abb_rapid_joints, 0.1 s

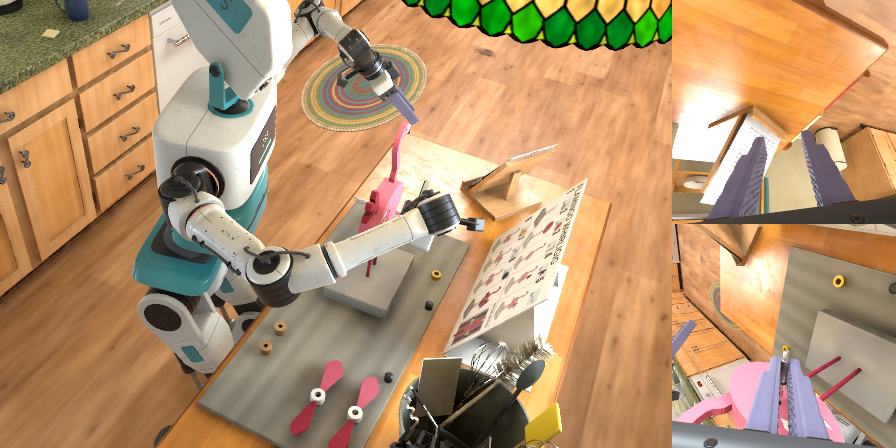R joints 99 42 -75 70 -46 93 44, 508 -134 237, -13 72 -68, -15 -69 -71, 9. L joints 134 73 -105 133 -103 91 -104, 454 334 198, 64 20 -74, -32 95 -2, 40. Torso joints 340. Base. Camera 480 -1229 1148, -9 75 -66, 98 20 9
T_ROB_R: MoveAbsJ [99.3,42.1,-74.9,69.8,-46.4,92.9,44.4], vmax, fine, tool0;
T_ROB_R: g_MoveTo 8.6;
T_ROB_L: MoveAbsJ [133.6,72.6,-105.3,133.2,-103.4,90.6,-103.7], vmax, fine, tool0;
T_ROB_L: g_MoveTo 40.4;
Set_torso [340.3];
Set_base [0.0,0.0,0.0];

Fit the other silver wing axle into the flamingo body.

T_ROB_R: MoveAbsJ [99.3,42.8,-74.8,71.4,-46.3,92.4,45.0], vmax, fine, tool0;
T_ROB_R: g_MoveTo 0.0;
Set_base [-0.1,0.1,0.0];
